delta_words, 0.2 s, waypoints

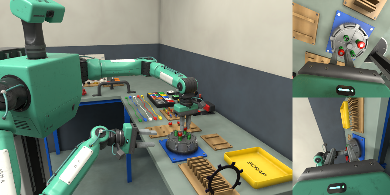R 23 439 775, 95 16 26, -16 99 -5, 40. L 185 482 959, 0 100 0, -89 0 -45, 21. Base. Camera 585, 0 33 95, 100 0 0

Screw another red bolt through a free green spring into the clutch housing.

R right 1 up 1 tipaway 0 L near 1 cw 26 close 7 B500500500
